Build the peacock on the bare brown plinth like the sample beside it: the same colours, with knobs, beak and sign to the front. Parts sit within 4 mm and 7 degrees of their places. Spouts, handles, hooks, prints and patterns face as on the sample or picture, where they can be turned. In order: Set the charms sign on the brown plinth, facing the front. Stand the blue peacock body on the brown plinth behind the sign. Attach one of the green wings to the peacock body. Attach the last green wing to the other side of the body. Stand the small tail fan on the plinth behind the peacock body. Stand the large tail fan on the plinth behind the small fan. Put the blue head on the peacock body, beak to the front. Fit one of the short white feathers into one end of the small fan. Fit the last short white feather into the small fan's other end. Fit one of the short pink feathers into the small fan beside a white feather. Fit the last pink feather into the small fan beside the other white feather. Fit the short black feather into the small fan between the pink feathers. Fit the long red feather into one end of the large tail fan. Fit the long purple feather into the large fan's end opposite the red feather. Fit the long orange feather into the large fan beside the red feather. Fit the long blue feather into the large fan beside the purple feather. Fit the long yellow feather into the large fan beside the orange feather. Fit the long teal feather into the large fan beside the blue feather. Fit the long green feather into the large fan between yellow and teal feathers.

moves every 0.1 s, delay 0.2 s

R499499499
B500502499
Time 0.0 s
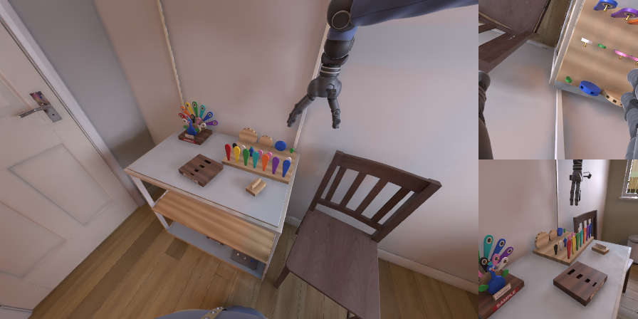C541 R573583401500600499401500514152t500408677i515590678m485590678e632474310

B500506497
R498498499 B499512494
B499519491
B499526488
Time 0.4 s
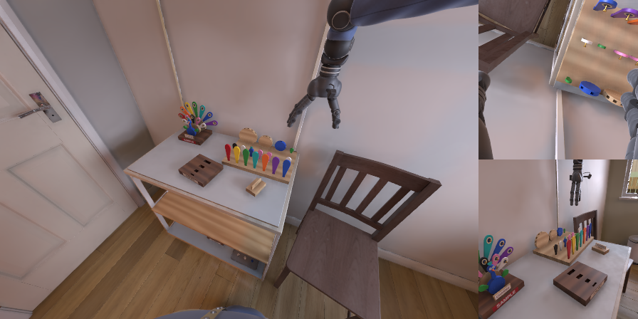C541 R573583401499600499401499514152t500408677i515590678m485590678e632474310

B499532486
B499538483
B499543480
B498548477
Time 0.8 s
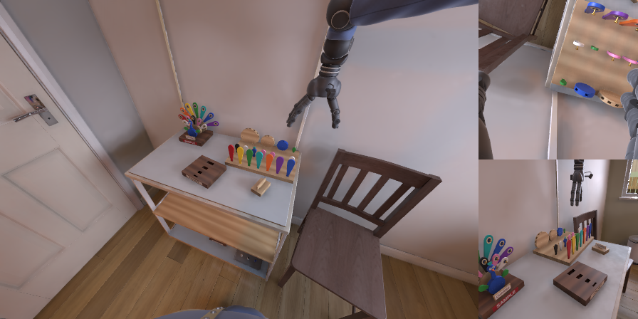C541 R573583401499600499401500514152t500408677i515590678m485590678e633474310

B498554475
B498558473
B499563471
B498566469
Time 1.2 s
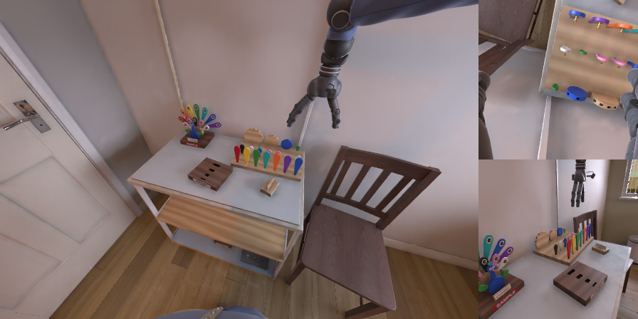C541 R573583401499600499401499514152t500408677i515590678m485590678e634474311

B498569468
B498572467
B499574466
B499576465
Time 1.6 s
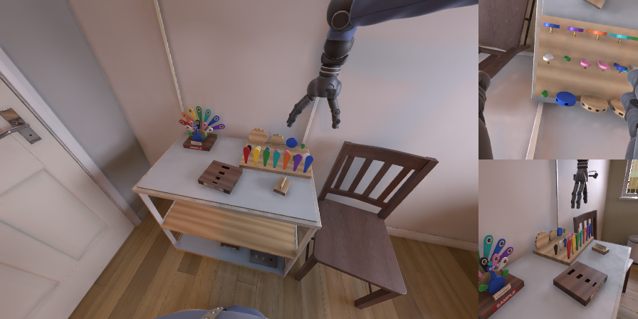C541 R573583401499600499401500514152t500408677i515590678m485590678e635474311

B499577464
B498577464
B498577464
B498576465
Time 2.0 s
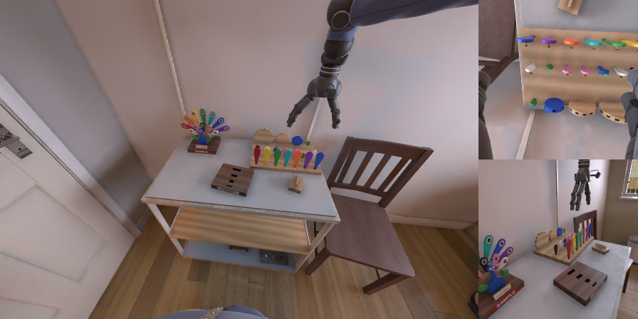C541 R573583401499600499401500514152t500408677i515590678m485590678e633474310

B499575465
B499572467
B498571467
B498567469
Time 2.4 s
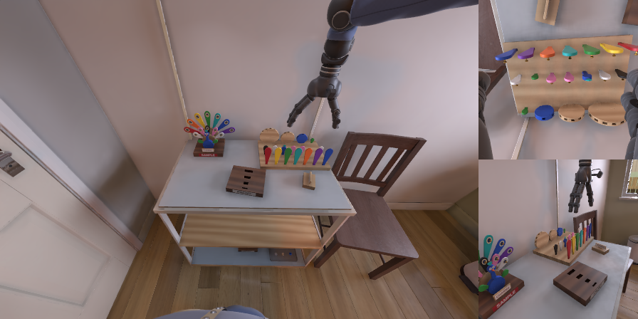C541 R573583401499600499401500514152t500408677i515590678m485590678e633474310

B499564470
B499560472
B498556474
B498551477
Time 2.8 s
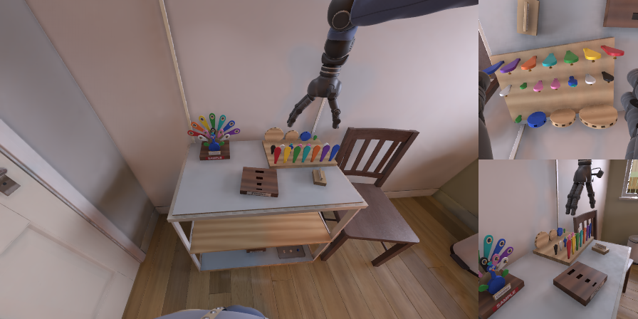C541 R573583401499600499401500514152t500408677i515590678m485590678e633474310

B499546479
B499540481
B499534484
B499528487
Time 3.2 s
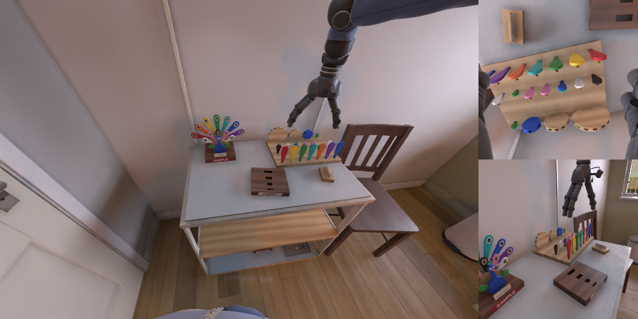C541 R574583401499600499401500514152t500408677i515590678m485590678e633474310

B499522490
B499516493
B499509496
hold
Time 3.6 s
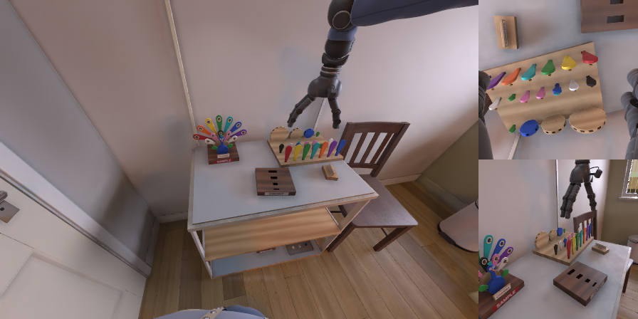C541 R574583401499600499401500514152t500408677i515590678m485590678e633474310

hold
hold
hold
hold
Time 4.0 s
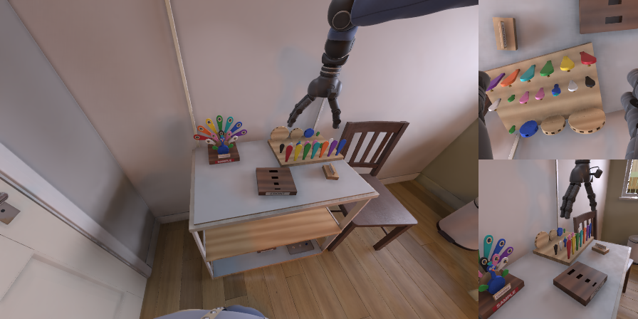C541 R573583401499600499401499514152t500408677i515590678m485590678e633474310

R499496499t500506500i500494500m500494500
R500494499t500512500i500488500m500488500
R501493498t500511500i500489500m500489500
R500493498t500509499i500490499m500490499
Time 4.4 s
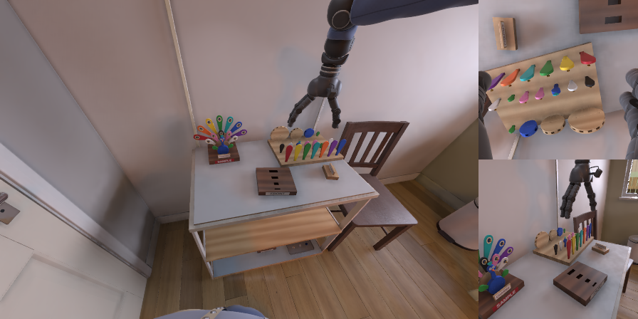C541 R573582401499600499401500514146t500415677i515583679m485583679e633474309

R500493499t500507499i500490499m500490499
R500494499t500506500i500489500m500489500
R504497497t500506500i500488500m500488500
R508500495t500507500i500488500m500488500
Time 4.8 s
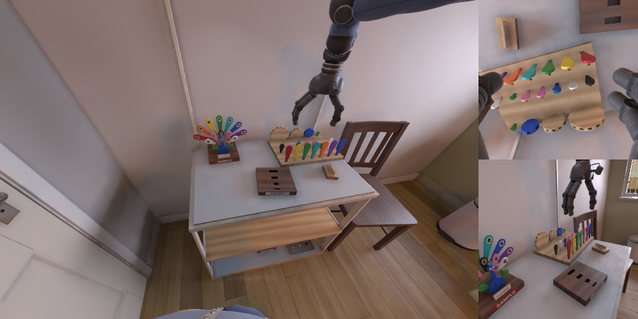C541 R574580400499600499401499514124t500425676i515571678m485571678e633473309

R510501495t500508500i500488500m500488500
R510502495t500508500i500488500m500488500
R509502495t500508500i500488500m500488500
R509502495t500509500i500488500m500488500
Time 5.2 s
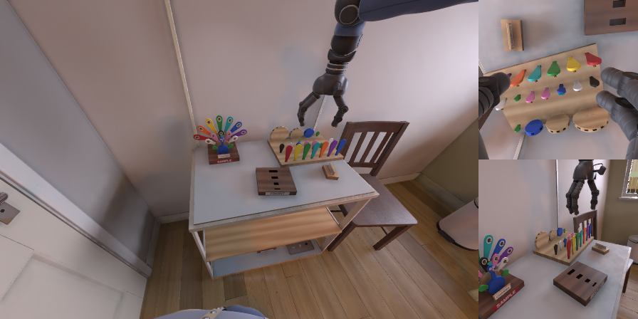C541 R577581399499600499401499514101t500433677i515557678m485557678e635474307

R510505494500499501500t500510500i500488500m500488500
R512509494t500510500i500488500m500488500e511506495
R513511494t500510500i500488500m500488500
R512510494t500511500i500488500m500488500
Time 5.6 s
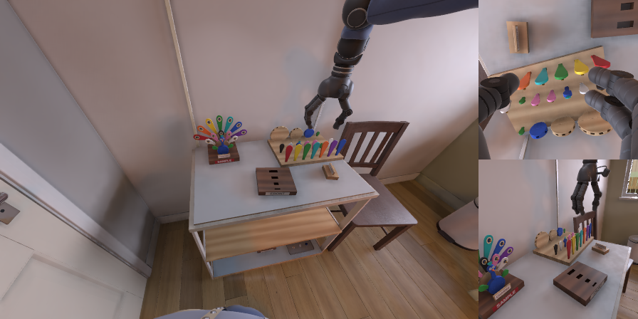C541 R583584397498600499401498513072t500446677i515540678m485540678e640476304

R511511494t500512500i500488500m500488500
R512511494t500512500i500488500m500488500
R512511494t500512500i500489500m500489500
R511512494500499500500t500512500i500495500m500495500
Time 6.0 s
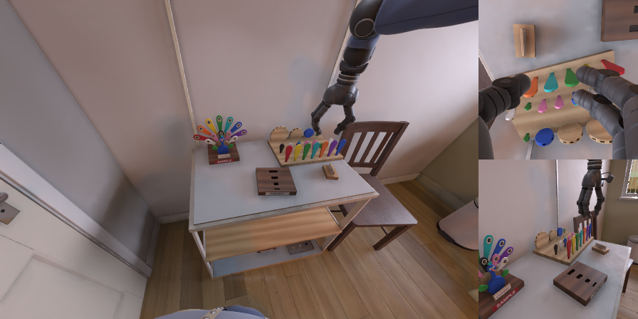C541 R588589395498600499401498513043t500460677i515526678m485526678e644479302

R510512494t500513500i500496500m500496500
R511512494t500512500
R511512494500500501500t500506498i500493498m500493498
R511513495t500503500i500499500m500499500
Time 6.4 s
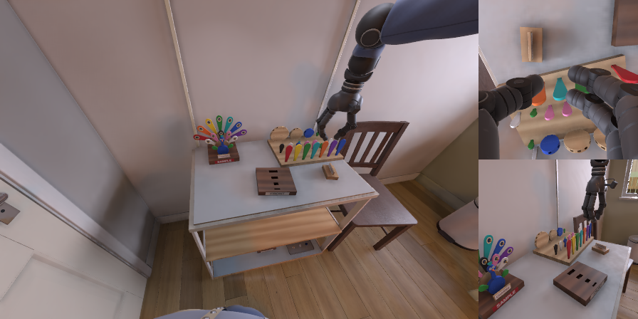C541 R593594393498600499401498512024t500474677i515520678m485520678e648481301

R511513495t500507498i500495499m500495499e509509496
R509512495t500515495i500491497m500491497e508507496
R508511495501499500500t500500501i500502501m500502501e508508497
R509511495
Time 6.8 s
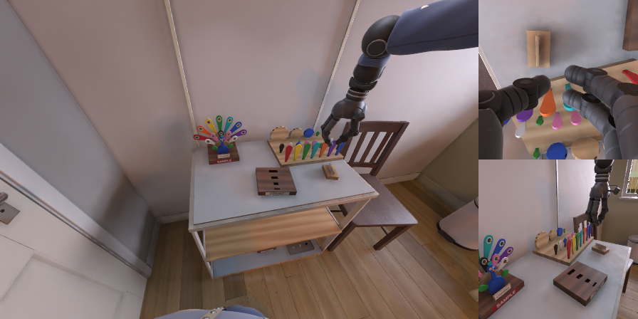C541 R598600391497600499401497512011t500482675i515515677m485515677e652485299

R510512495i500507502m500507502
R509511495
R506511496
R505510497
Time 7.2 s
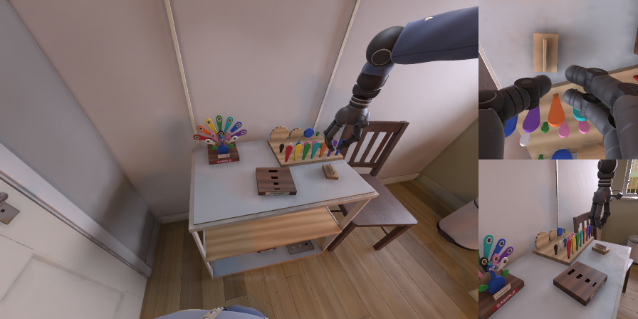C541 R602605390497600500401497512015t500480677i515518678m485518678e655488297

R504510497
R504509497500500501500e510515500
R504509497e512519500
R505509497e511519500
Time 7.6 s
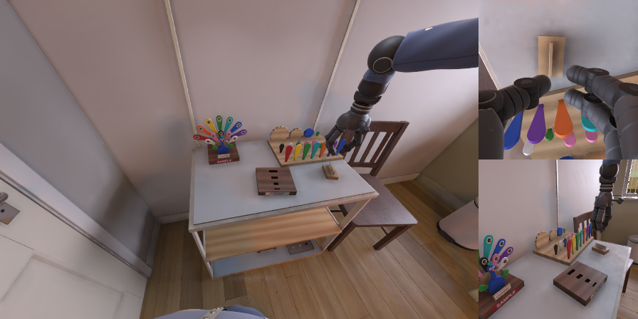C541 R605611388496600499401497512016t500480677i515519678m485519678e659493296

R504509497e507514501
R501506498e504510502
R500505499500499500500e502506502
R500506498
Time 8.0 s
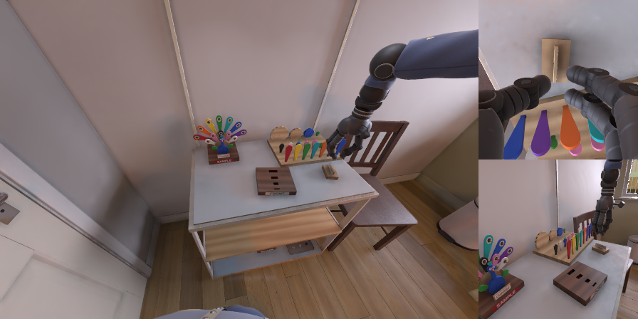C541 R606615388496600499401496512016t500480677i515519678m485519678e662498296

R501507498
R501506498
R500504499
R499502499
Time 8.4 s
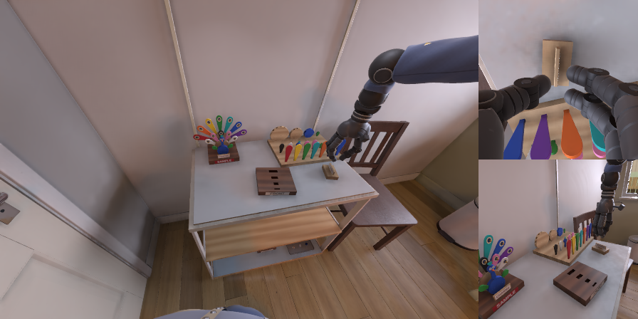C541 R607618387496600499401496511016t500480677i515519678m485519678e663499297

R499502499
R499501499
R499501499
R499501499
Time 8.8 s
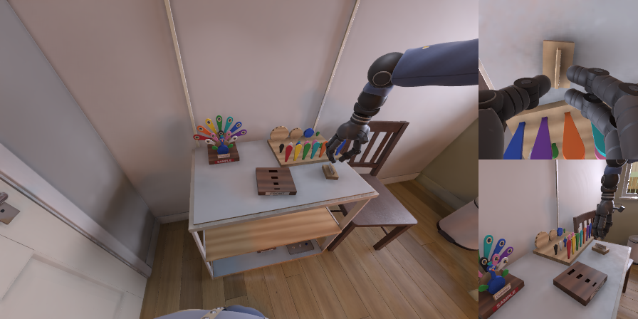C541 R607620387496600499401496511016t500480677i515519678m485519678e663500297

R499501499
hold
hold
hold
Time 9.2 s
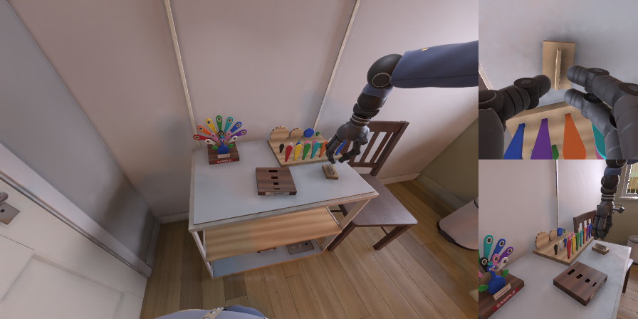C541 R607621387496600499401496511016t500480677i515519678m485519678e663501297

hold
hold
R498497499
hold
R498497499
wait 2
R500505499
R500511499500500501500
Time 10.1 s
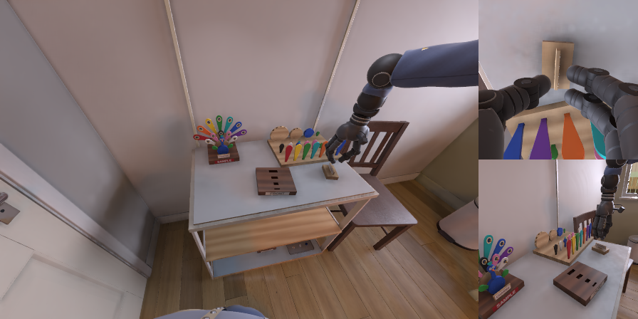C541 R607620387496600499401496511016t500480677i515519678m485519678e663500297

R500516499
R500516500e507518503
R498516500e509524504
R498515499
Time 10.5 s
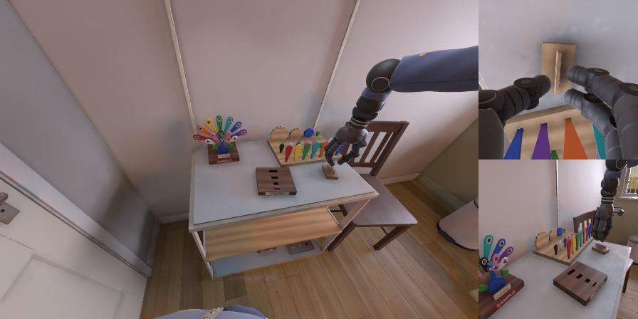C541 R607624387495600499401495511016t500480677i515519678m485519678e664503298

R498511499
R498506499t500505500i500495500m500495500
R498503499t500506500
Rt500506500i500495500m500495500
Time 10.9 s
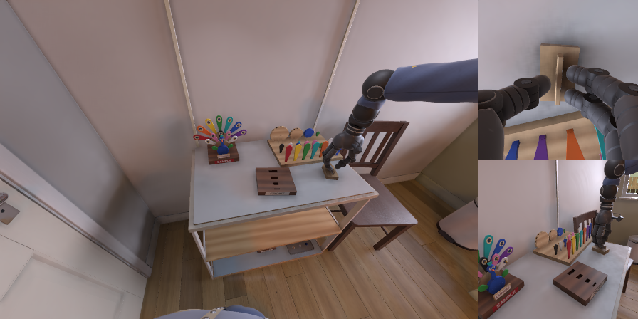C541 R607631387495600499401495511016t500480677i515519678m485519678e666510300

Rt500506500i500494500m500494500
Rt500506500i500495500m500495500
R499499499t500501500i500499500m500499500
Rt500506497i500495498m500495498
